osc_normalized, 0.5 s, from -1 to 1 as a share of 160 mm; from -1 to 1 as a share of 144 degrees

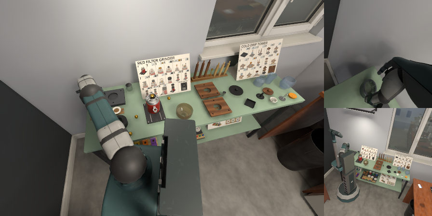R 560 -592 53, 0 0 -100, 63 -78 0, 44, tips 15 7 124, 15 87 125, 6 43 74. Base. Head -86 54. Camera -55 100 861, 4 -58 -81, -100 -7 0

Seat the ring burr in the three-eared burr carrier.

[-0.038, 0.026, -0.149, 0.000, 0.000, 0.000, 0.25, 0.001, 0.040, 0.000, 0.000, -0.051, 0.000, 0.000, 0.000, 0.000, 0.000, 0.000, 0.000, 0.000, 0.000]
